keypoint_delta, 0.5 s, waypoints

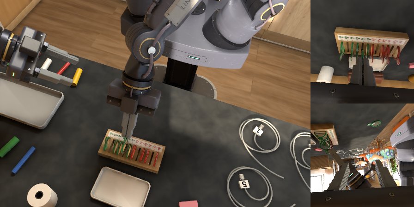R -168 496 396, 87 50 -1, 7 -9 99, 50. L -27 576 279, -14 86 -48, 96 0 -29, 1. Camera 659, 6 84 53, 100 -7 0

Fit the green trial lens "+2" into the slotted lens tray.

R500500500500500499501500499 L499507500495500502504500499
